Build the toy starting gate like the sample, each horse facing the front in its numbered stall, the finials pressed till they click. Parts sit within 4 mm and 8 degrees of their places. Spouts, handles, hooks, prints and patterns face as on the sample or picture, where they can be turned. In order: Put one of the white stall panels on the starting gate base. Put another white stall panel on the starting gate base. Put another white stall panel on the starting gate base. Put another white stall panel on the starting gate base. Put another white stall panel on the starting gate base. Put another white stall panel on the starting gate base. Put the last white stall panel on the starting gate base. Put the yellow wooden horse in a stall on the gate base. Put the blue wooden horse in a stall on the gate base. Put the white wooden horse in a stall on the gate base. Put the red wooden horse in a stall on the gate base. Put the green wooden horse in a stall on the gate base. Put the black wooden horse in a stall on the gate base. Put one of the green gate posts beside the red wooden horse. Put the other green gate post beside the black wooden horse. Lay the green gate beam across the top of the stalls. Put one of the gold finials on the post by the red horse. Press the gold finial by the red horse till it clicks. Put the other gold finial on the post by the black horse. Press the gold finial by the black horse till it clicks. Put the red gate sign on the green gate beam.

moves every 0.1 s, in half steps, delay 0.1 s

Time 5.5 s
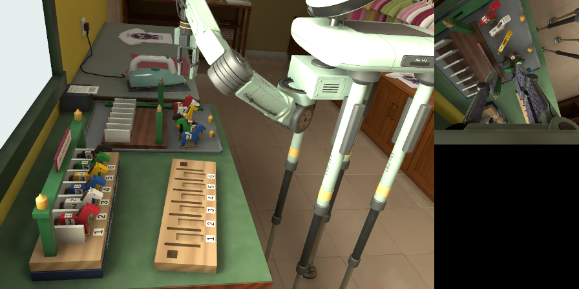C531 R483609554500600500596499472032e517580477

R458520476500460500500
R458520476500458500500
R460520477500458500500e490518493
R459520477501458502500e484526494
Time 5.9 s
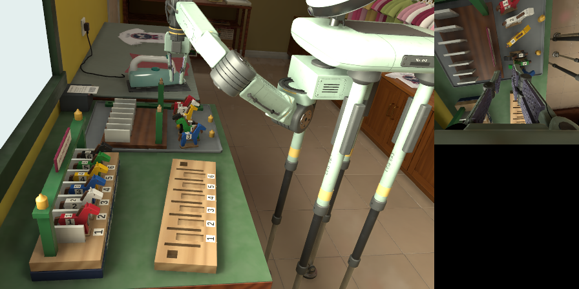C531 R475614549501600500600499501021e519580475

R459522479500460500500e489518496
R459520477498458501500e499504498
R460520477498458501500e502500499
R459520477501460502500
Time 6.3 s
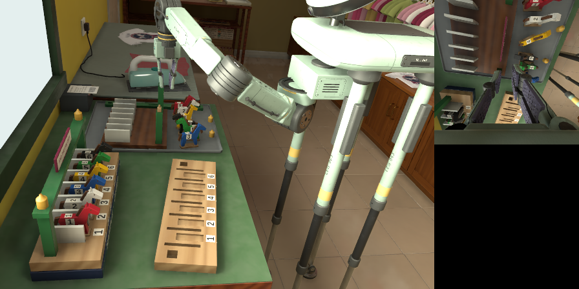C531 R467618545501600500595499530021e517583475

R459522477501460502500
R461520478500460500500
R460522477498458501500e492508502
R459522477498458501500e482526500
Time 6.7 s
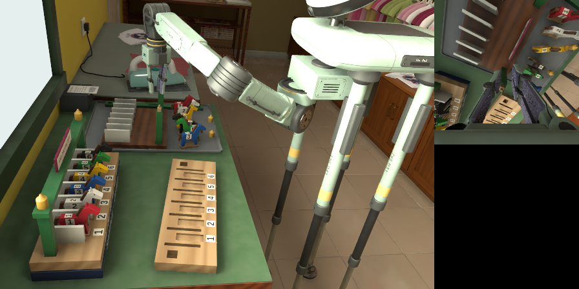C531 R458622540501600500583499556021e517584474

R459524477501458502500e482526500
R459524477500458500500e489518501
R461522478500460500500
R459524479498460501500
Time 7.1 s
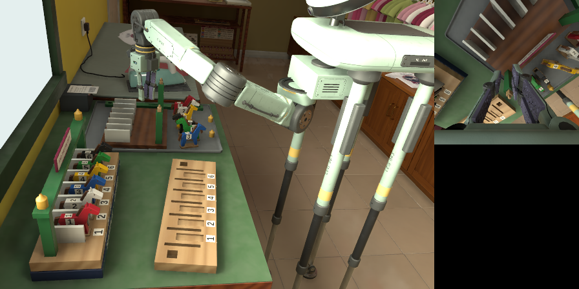C531 R450627535501600500563500578021e514588475

R459526477499460503500
R459526477501460502500
R460526477501458502500
R460528477500458500500
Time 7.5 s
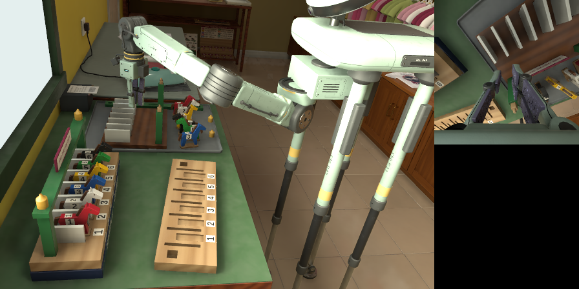C531 R442632530500600500538500593021e512589476

R459530477500458500500
R459534477500458500500
R461538478498460501500
R464542479498462501500
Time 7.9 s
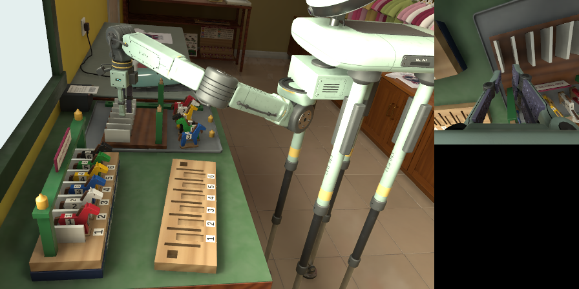C531 R433639526501600500508500600021e509592478

R473540484499472503500
R482538489501482502500
R491522495
R497508499500498500500
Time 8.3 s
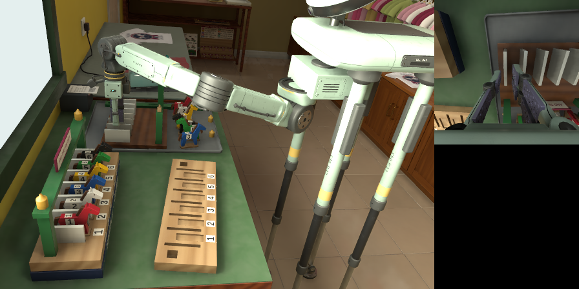C531 R428647523500600500490500600021e507595479

hold
hold
R502516499
R504532498
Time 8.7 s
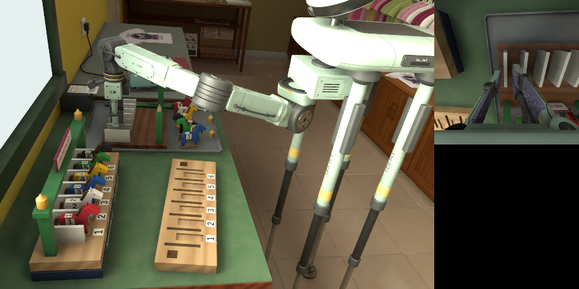C531 R428647523500600500490500600021e506596479

R504550498
R502556499
R502550499
R502536499
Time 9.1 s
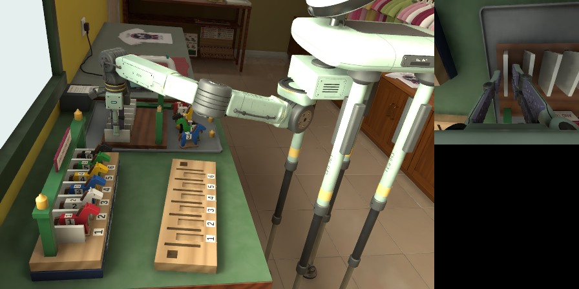C531 R429657523500600500490500600021e506599477

R500516500
R500506500
R500500500
R500500500500500500479
hold
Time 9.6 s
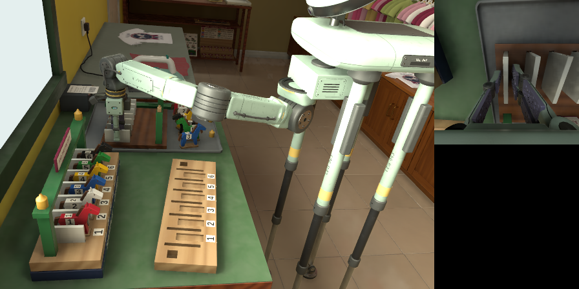C531 R429660522500600500490500600021e506602476

hold
hold
hold
hold
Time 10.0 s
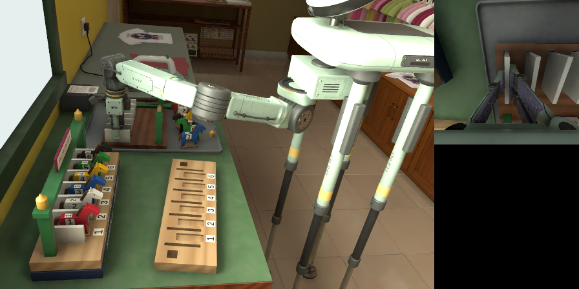C531 R429660522500600500490500600007e506602476

hold
hold
hold
hold
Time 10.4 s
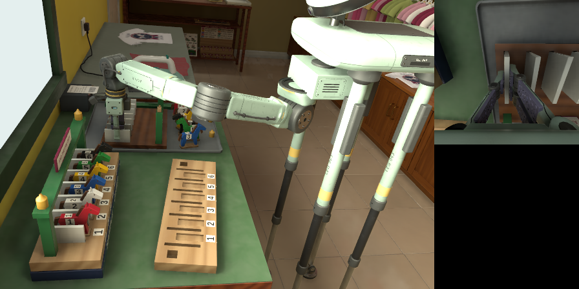C531 R429660522500600500490500600007e506602476

R500482500
R501462497
R507436486
R515422471
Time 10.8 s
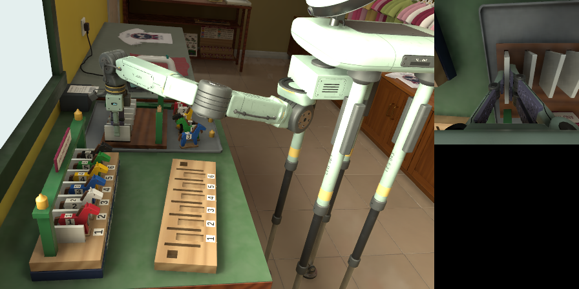C531 R429655522500600500490500600006e506600476

R529420444
R541432423500502500500
R551452406
R554470402499502498500
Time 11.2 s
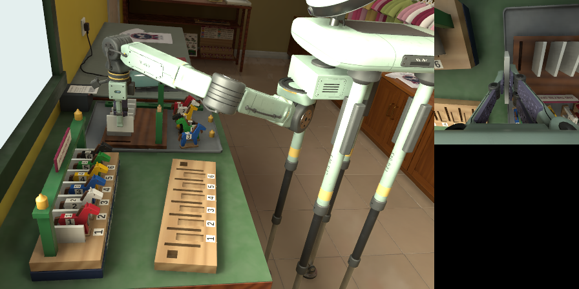C531 R436641510499600500491500600006e514593471

R555482399499502498500
R555490399
R555496399499502498500
R556502397499504498500
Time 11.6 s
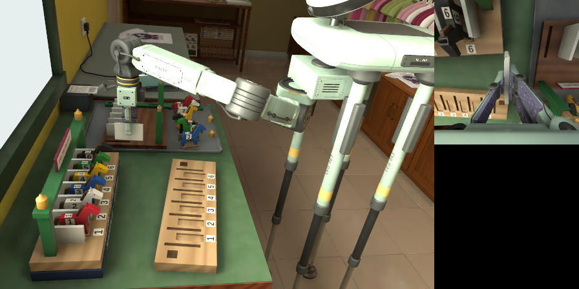C531 R447637490499600500492500600006e529590459

R556506397
R556508399502502499500
R556508399
R556510397500502500500
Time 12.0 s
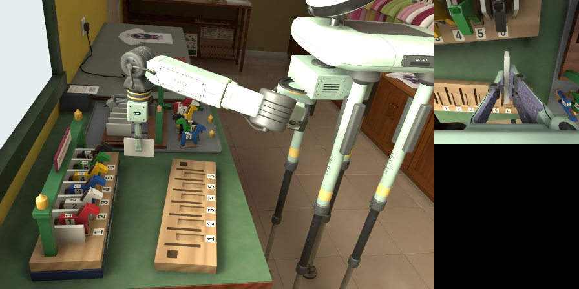C531 R459638469500600500494500600006e544592449

R554512398
R553512400499504498500
R555512399
R556512397
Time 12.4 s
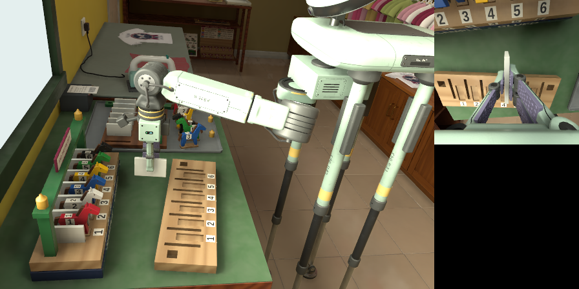C531 R470640448500600500496500600006e557595443

R557512396498502501500
R555510399
R556510399499502498500
R554512398499502498500
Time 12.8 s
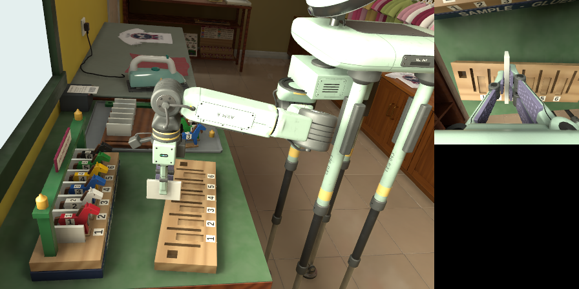C531 R482643428499600500498500600006e569598440

R553512400
R551510406498502501500
R541508428
R528506452500502500500
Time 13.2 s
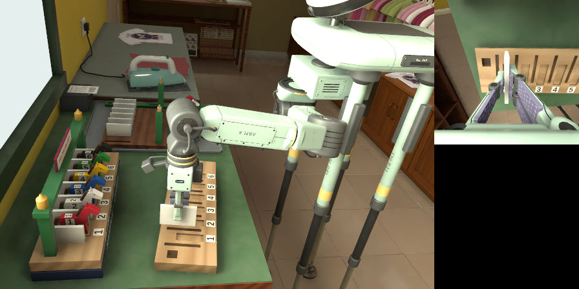C531 R493645408500600500499500600006e575601439

R511504477
R503500492
hold
hold
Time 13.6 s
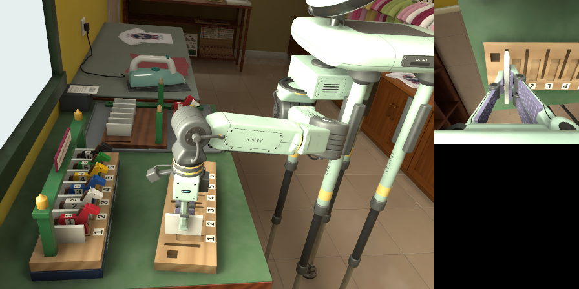C531 R495646403500600500500500600006e577602438

R500518500
R500534500
R502542499
R503536501
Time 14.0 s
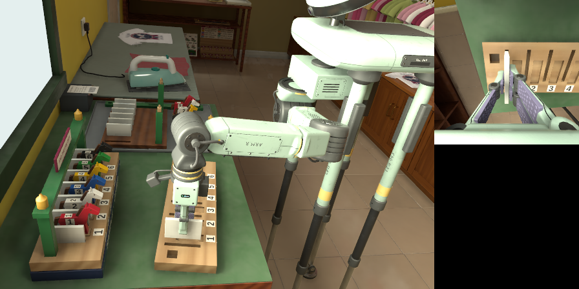C531 R495650403500600500500500600006e577603438

R503530501
R500524500
R500522500
R500522500
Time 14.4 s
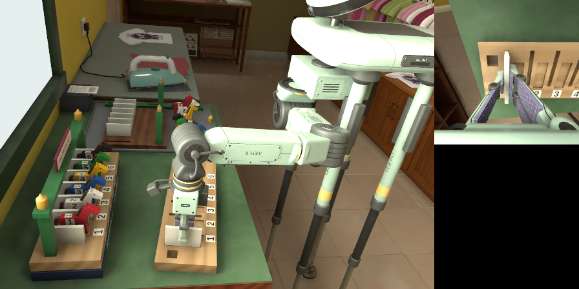C531 R495656403500600500500500600006e578606437

R499526498
R499528498
R499524498
hold
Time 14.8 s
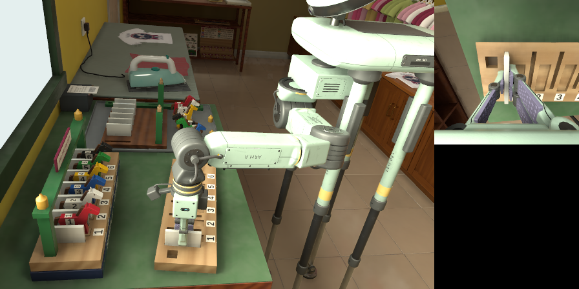C531 R495658403500600500500500600006e579608437

hold
R500512500
R500504500502500499513
R500502500
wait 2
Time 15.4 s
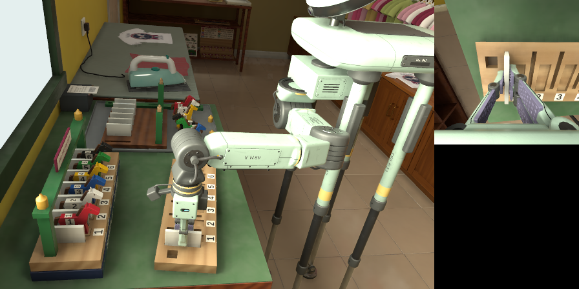C531 R495658403500600501500499600011e578608437

hold
hold
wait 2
R500480500
R498460501
